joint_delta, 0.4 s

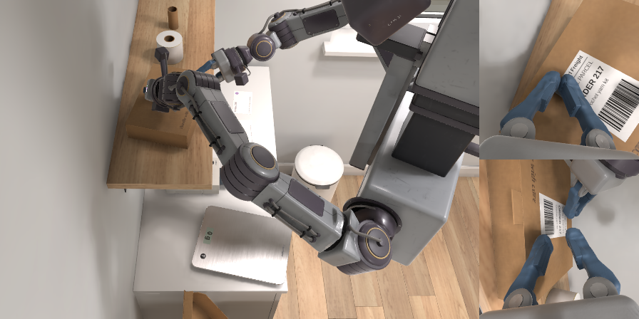R joints 143 6 14 95 -32 5 56, 535 -22 1443, 62 71 -35, 24 26 94, 16. L joints 118 9 68 54 47 -14 86, 615 54 1428, 64 -33 -69, -73 -55 -41, 0. Torso joints 780. Base. Camera 111 692 2253, 23 -55 -80, -89 -44 5

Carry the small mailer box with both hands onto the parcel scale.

R457560477334522260627500 L498503501509500506502501 B500500500
